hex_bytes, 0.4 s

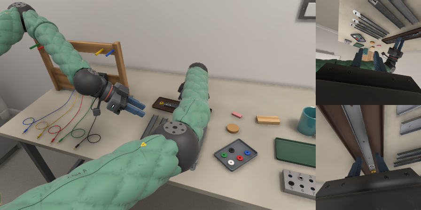R 68 651 835, -31 94 16, -46 0 -89, 40. L -98 479 601, 77 64 2, -3 0 100, 31. Camera 679, -5 61 79, 100 8 0

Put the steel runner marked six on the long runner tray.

6E1913528800800800A1C800801800800800800B78
